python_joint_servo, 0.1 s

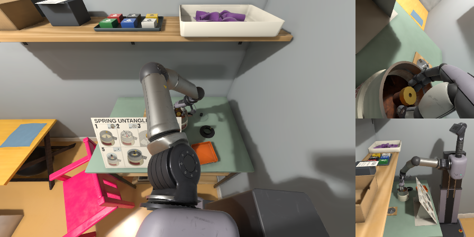R joints 131 60 -85 95 -85 78 34, 84 -575 114, 0 0 -100, 98 -20 0, 36, tips 12 16 104, 19 64 105, 5 64 105, -8 34 55. Torso joints 827. Base. Head -86 52. Camera 55 -78 694, 5 -62 -78, -100 -7 0
arm.servo_j([2.289, 1.043, -1.486, 1.652, -1.488, 1.360, 0.587])
arm.gripper.move(0.036)
arm.move_thumb(0.012, 0.016, 0.104)
arm.move_index(0.019, 0.064, 0.105)
arm.move_middle(0.005, 0.064, 0.105)
arm.move_ring(-0.008, 0.034, 0.055)
torso.move(0.827)
base.move(0.000, 0.000, 0.000)
head.move(-1.497, 0.900)

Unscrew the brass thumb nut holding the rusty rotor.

arm.servo_j([2.289, 1.045, -1.482, 1.649, -1.488, 1.357, 0.589])
arm.gripper.move(0.032)
arm.move_thumb(0.012, 0.018, 0.104)
arm.move_index(0.019, 0.061, 0.105)
arm.move_middle(0.005, 0.061, 0.105)
